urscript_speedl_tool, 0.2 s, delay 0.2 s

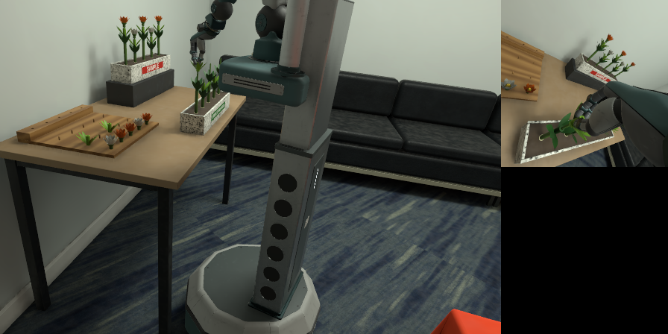R -185 231 1421, 0 100 6, -67 -4 74, 4, tips 16 37 124, 23 54 125, 6 58 126. Base. Camera 1281, 5 43 90, 99 -11 0

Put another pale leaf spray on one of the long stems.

speedl(in_tool([0.003, -0.003, 0.030, 0.00, 0.00, 0.00]), a=5)
rq_move(255)
set_thumb([-0.002, -0.011, 0.003])
set_index([0.000, 0.000, 0.000])
set_middle([0.000, 0.000, 0.000])
set_base([0.000, 0.000, 0.00])
